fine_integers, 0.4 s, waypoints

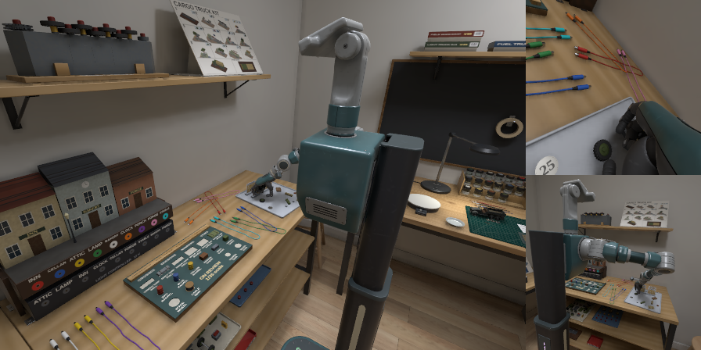R 500 -365 29, 0 0 -100, 92 38 0, 24, tips 16 20 106, 16 74 108, 6 43 74, -10 40 66, -21 39 60. Base. Camera -118 651 680, 48 -78 -40, -85 -53 2
50011,-36525,2903,17416,26108,-12,2362,1590,2023,10629,1641,7434,10770,604,4335,7422,-998,4035,6596,-2142,3928,5971,0,0,0

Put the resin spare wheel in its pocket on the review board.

50064,-36428,122,17418,26119,-23,2368,1578,2101,10667,1640,7403,10842,641,4345,7464,-1001,4035,6601,-2119,3933,5979,-12,5,0
